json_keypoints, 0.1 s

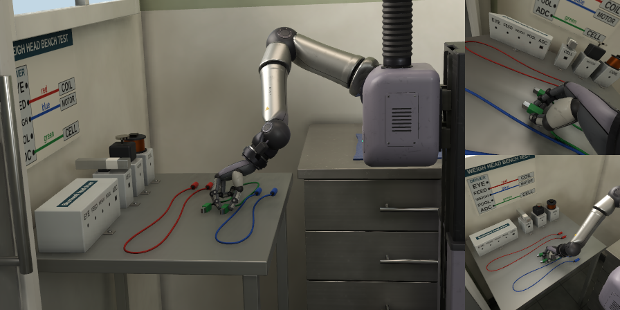R 441 62 895, 10 44 -89, 98 -20 1, 13, tips 13 26 104, 20 50 106, 6 52 105, -9 34 56. Base. Camera 151 1747 1418, 15 -96 -23, -99 -15 -5
{"arm": {"points": [429.0, 8.7, 1001.9, 424.7, 65.2, 894.8, 456.7, 58.6, 895.1], "thumb": [13.0, 25.6, 104.3], "index": [19.8, 50.0, 105.6], "middle": [5.9, 51.9, 105.0], "ring": [-8.5, 33.8, 55.8]}, "base": [0.0, 0.0, 0.000]}

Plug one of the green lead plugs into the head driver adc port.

{"arm": {"points": [428.5, 8.8, 999.7, 426.7, 64.6, 892.7, 452.0, 59.4, 892.7], "thumb": [13.0, 27.1, 104.3], "index": [19.8, 45.7, 105.5], "middle": [4.9, 46.8, 105.0], "ring": [-8.5, 33.8, 56.0]}, "base": [-0.3, 0.2, 0.000]}
